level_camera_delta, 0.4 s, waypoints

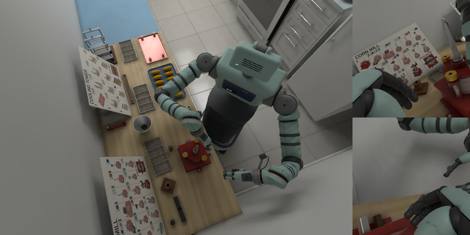R 115 905 229, -7 100 -8, 77 0 -64, 34, tips 21 16 104, 18 63 105, 3 62 105. L 224 866 85, -32 91 27, 93 25 28, 32, tips 13 -17 105, 18 -62 105, 3 -61 105. Base. Camera 1047, -3 92 39, 100 3 0

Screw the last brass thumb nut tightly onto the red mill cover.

R480501495500500500498t488502500i500500500m500500500 L500501498500500500499t500500500i500500500m500500500 B500500500
